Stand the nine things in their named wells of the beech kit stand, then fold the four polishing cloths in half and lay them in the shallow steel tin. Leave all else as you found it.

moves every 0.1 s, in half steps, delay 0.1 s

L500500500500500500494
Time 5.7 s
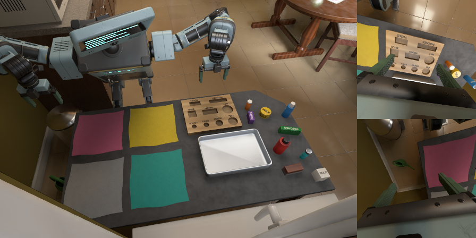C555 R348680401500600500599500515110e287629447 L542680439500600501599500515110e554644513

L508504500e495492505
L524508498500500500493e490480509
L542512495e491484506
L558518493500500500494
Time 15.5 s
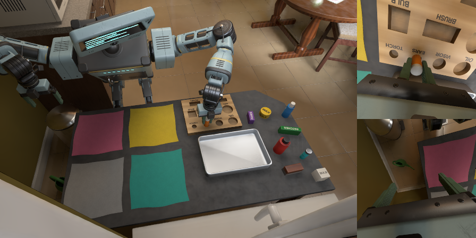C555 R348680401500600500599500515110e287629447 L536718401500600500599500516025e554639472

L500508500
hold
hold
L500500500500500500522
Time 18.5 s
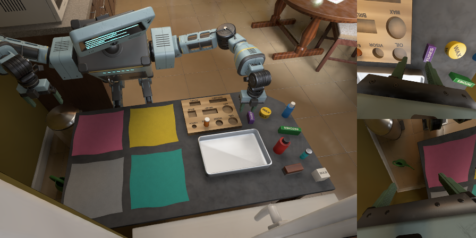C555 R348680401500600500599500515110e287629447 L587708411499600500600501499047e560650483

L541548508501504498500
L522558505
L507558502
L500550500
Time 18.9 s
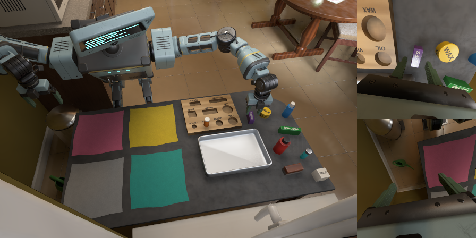C555 R348680401500600500599500515110e287629447 L596717413499600501600501496047e560653480

L500536500
L500518498
hold
L500500500
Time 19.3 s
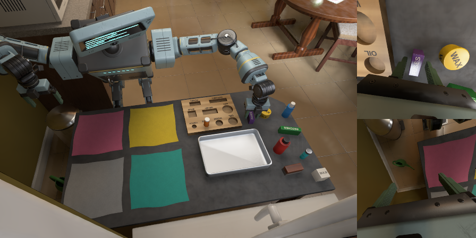C555 R348680401500600500599500515110e287629447 L596725413499600501600501496047e561655479

L500500500500500500497
hold
L500500500500500500497
hold
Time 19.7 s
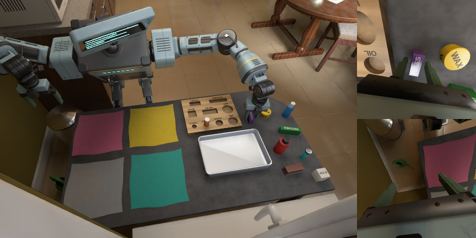C555 R348680401500600500599500515110e287629447 L596725413499600501600501496044e561655479

L500500500500500500497
hold
L500500500500500500497
hold
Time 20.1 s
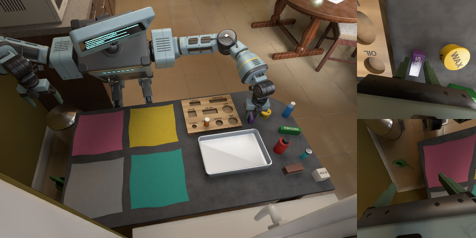C555 R348680401500600500599500515110e287629447 L596725413499600501600501496038e561655479

L500500500500500500497
hold
L500500500500500500497
hold
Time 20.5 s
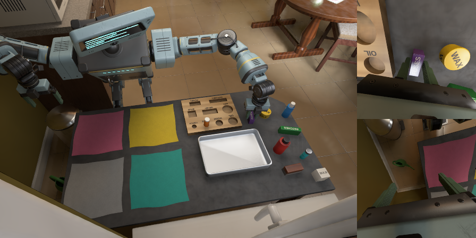C555 R348680401500600500599500515110e287629447 L596725413499600501600501496032e561655479

L500500500500500500497
hold
L500500500500500500497
hold
hold
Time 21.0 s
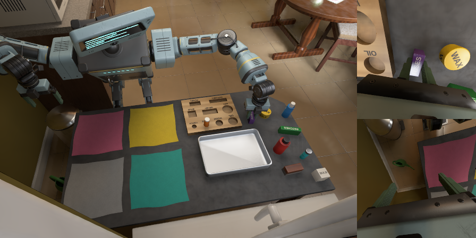C555 R348680401500600500599500515110e287629447 L596725413499600501600501496025e561655479

hold
L500486500
L500470500
L498452500
L494444501500498500500
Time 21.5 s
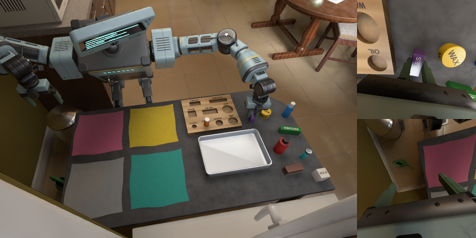C555 R348680401500600500599500515110e287629447 L596721413499600501600501496025e561654480

L484452504500492500500
L473468507500486500500
L466484511500478500500
L462494512500470500500
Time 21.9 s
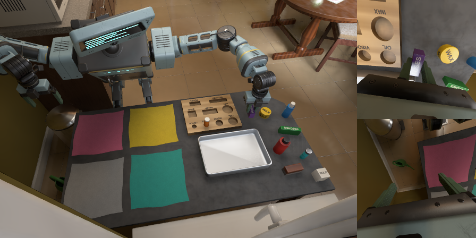C555 R348680401500600500599500515110e287629447 L592711414500600500600500504025e560652484

L456500513500466502500e504518532
L452500514500466502500e504522532
L451500517500466500500e506534532
L451500517500466500500
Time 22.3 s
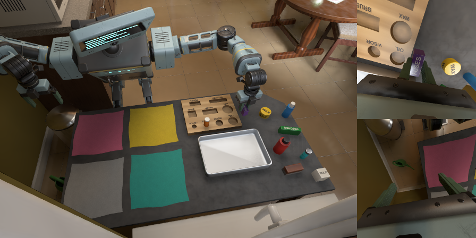C555 R348680401500600500599500515110e287629447 L583711418500600500596500528025e562656491

L450502513500468502500
L449502511500470502500e506598507
L450500515500468500500e501614498
L453500516500466500500e497582503
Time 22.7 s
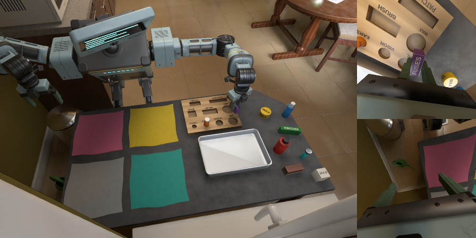C555 R348680401500600500599500515110e287629447 L572711421500600500587500550025e563671495

L453500518500466502500e496542507
L451500517500466502500e497524511
L451500517500466500500e497514513
L451502517500466502500e497508513
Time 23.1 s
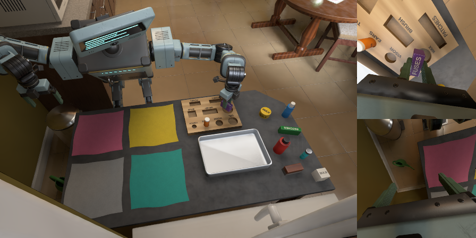C555 R348680401500600500599500515110e287630447 L562711424500600500571500571025e562684496

L451502517500466502500e498502509
L451502517500466502500e499500511
L451500517500466502500e499502511
L450498515500466502500
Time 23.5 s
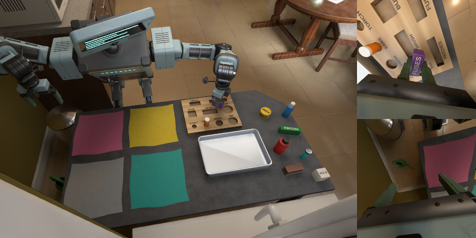C555 R348680401500600500599500515110e287630447 L551712428500600500551500586025e562685499

L450502515500468502500
L451502517500468500500e499498504
L451500517502466500500e501490506
L451500517502466501500e502486501
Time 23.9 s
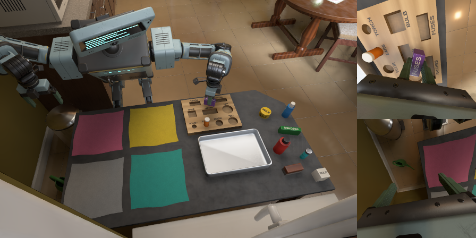C555 R348680401500600500599500515110e287629447 L541712432500600500528500596025e561686500

L450500515500466502500
L451502517500466502500
L456500515500466500500
L462502512500468500500
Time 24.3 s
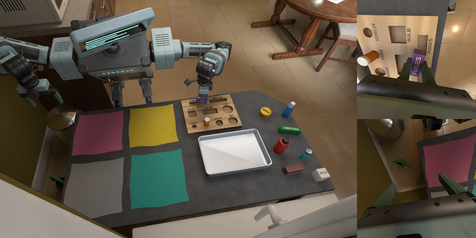C555 R348680401500600500599500515110e287630447 L530712435500600500503500600025e562683500

L466506511500474502500
L469512510500480502500
L479520507500488502500
L486526503
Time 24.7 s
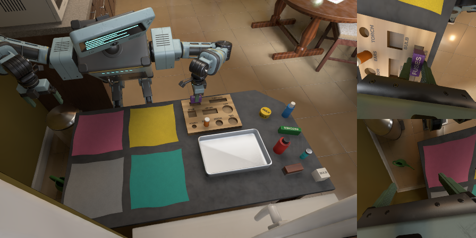C555 R348680401500600500599500515110e287630447 L523714437500600501485500599025e562682499

L494518501
hold
L500500500
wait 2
L502502500500500498500
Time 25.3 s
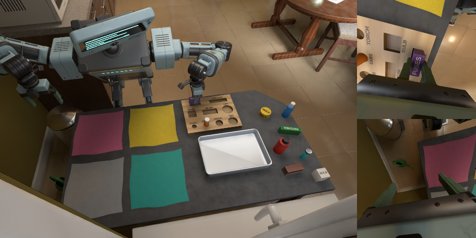C555 R348680401500600500599500515110e287630447 L522717437500600501484499599025e562683500

L504504499
L506504499
L506504499501502498500
L502506500
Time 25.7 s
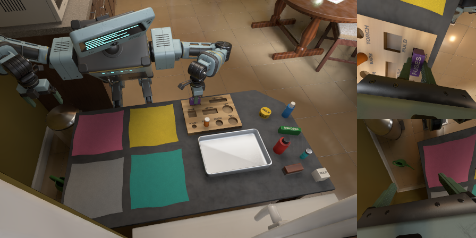C555 R348680401500600500599500515110e287630447 L523718437500600500484500599025e562684500

L500506500
L500510500
L500514500
L500514500
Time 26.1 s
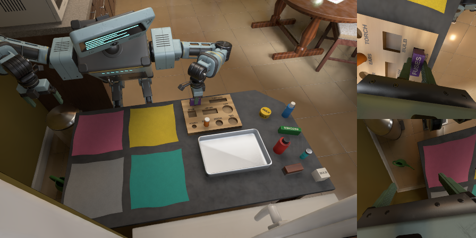C555 R348680401500600500599500515110e287630447 L523719437502600501485499599025e562683500

L500514500
L500514500
L500514502
L500510500
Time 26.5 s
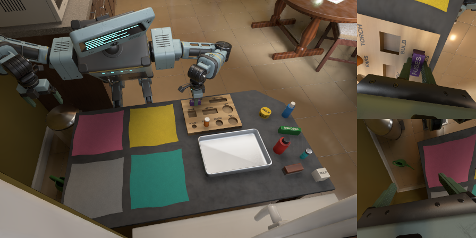C555 R348680401500600500599500515110e287630447 L523722437502600501485499599025e562685501

hold
hold
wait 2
L500502500500500500518
hold
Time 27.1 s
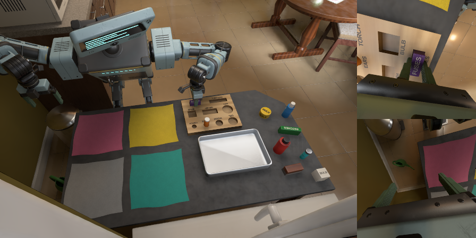C555 R348680401500600500599500515110e287630447 L523723437502600501485499599025e561685501

hold
hold
hold
hold
L500486500
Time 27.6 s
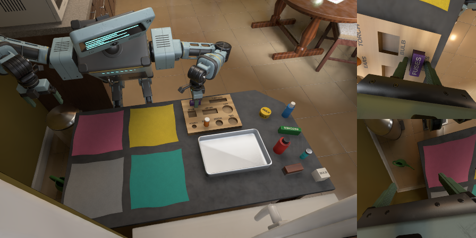C555 R348680401500600500599500515110e287630447 L523723437502600501485499599043e561686501

L500470500
L504452499
L508440498
L521450495500508500500
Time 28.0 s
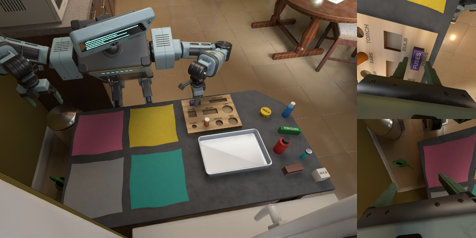C555 R348680401500600500599500515110e287630447 L524716437502600501485500599043e562683500

L535470493500518500503
L553486491500526500500
L565496490500532500504
L571500488500534500500
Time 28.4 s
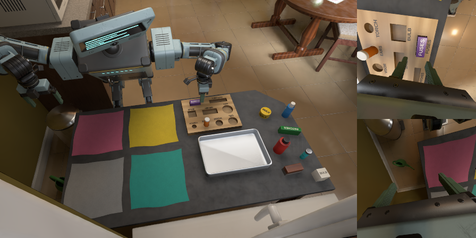C555 R348680401500600500599500515110e287630447 L532710436501600500500500600050e562683500

L573500488500534500505e497504511
L573500488500534498500e499494511
L573500488500534498504
L573500486500536498500
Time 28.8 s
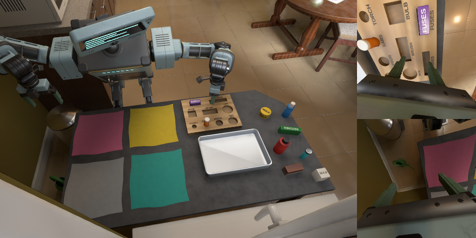C555 R348680401500600500599500515110e287629447 L548710433500600500525500597059e561686502

L575500485500536498504
L573500488500534498500
L574500490500534498504
L573500488500536500500
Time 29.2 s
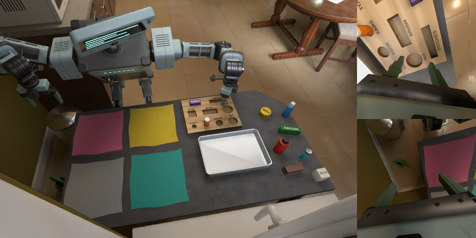C555 R348680401500600500599500515110e287629447 L564709430500600500549500587067e561684502

L573500488500536500505
L573500488500534498500
L573500488500534498504
L573500488501534498500
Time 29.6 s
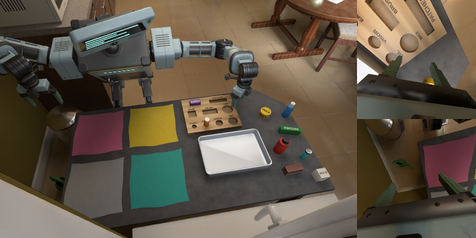C555 R348680401500600500599500515110e287629447 L579710427499600500570500572076e562679499

L574500490501534498504
L574500490500536500500
L573500488500536500500
L573500488500534498500
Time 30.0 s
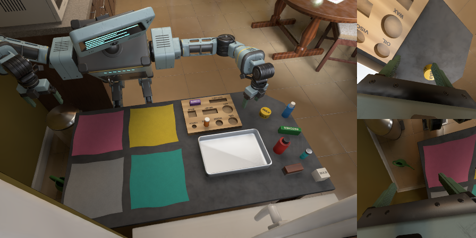C555 R348680401500600500599500515110e287629447 L595709425499600501586501551080e563669494

L572500490500534498500
L568500491502536500500
L562504491502534500500
L553516491500526498500
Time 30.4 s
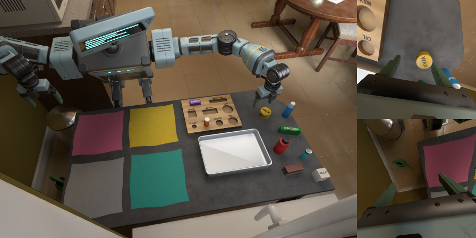C555 R348680401500600500599500515110e287629447 L610710422499600501596501527080e562658483

L544530493500518498500
L528548497500510500500
L512560497
L504556501
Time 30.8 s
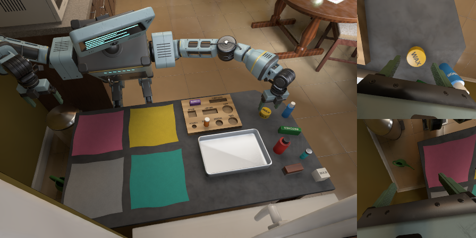C555 R348680401500600500599500515110e287629447 L618718421498600501599501516080e560658471

L502540501
L500520500
hold
hold
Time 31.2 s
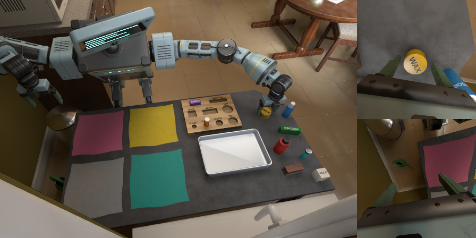C555 R348680401500600500599500515110e287629447 L618725421499600501599501516080e560662470

hold
L500500500500500500497
hold
L500500500500500500497
hold
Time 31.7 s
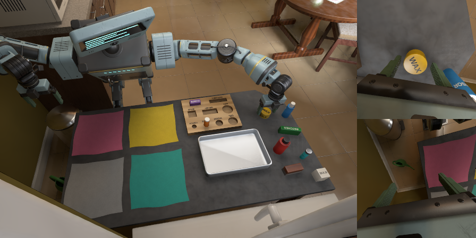C555 R348680401500600500599500515110e287629447 L618725421499600501599501516077e560662470

L500500500500500500497
hold
L500500500500500500497
hold
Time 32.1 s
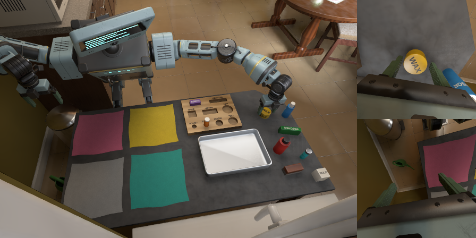C555 R348680401500600500599500515110e287629447 L618725421499600501599501516071e560662470

L500500500500500500497
hold
L500500500500500500497
hold
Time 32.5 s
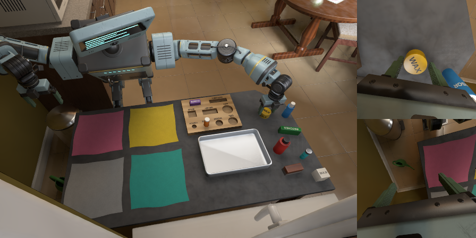C555 R348680401500600500599500515110e287629447 L618725421499600501599501516065e560662470

L500500500500500500497
hold
L500500500500500500497
hold
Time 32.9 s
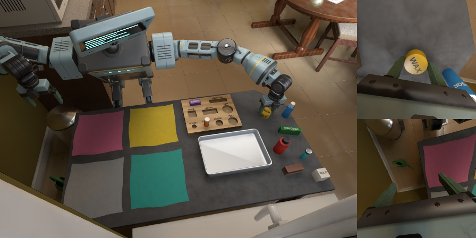C555 R348680401500600500599500515110e287629447 L618725421499600501599501516059e560662470

L500500500500500500497
hold
L500500500500500500497
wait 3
L500488500
L500472500
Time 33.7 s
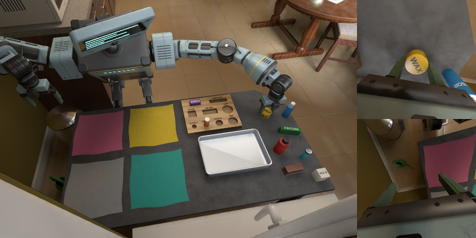C555 R348680401500600500599500515110e287629447 L618725421499600501599501516055e560662470

L498454500
L492446500
L471454501
L452468504
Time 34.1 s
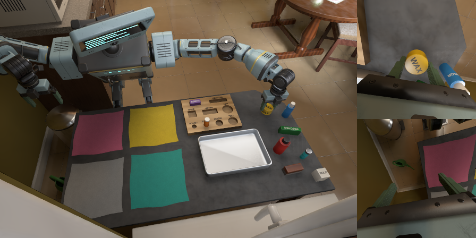C555 R348680401500600500599500515110e287629447 L616715421499600501599501516055e560659472

L437484506
L432496507
L429500506
L429500506
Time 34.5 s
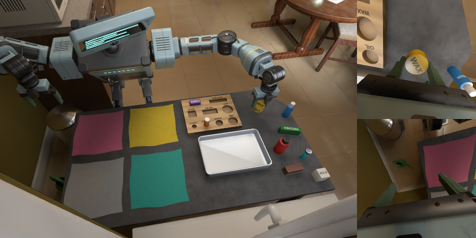C555 R348680401500600500599500515110e287629447 L603712423499600501599500516055e562660486

L429500506
L430502508
L432500507498500500500
L432500507
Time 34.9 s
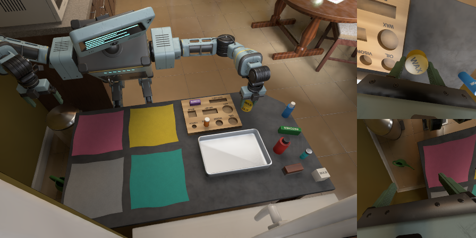C555 R348680401500600500599500515110e287629447 L588712424500600501599500516055e563670494

L432500507
L432502507500500502500
L434506507e498516515
L442512507e497514513
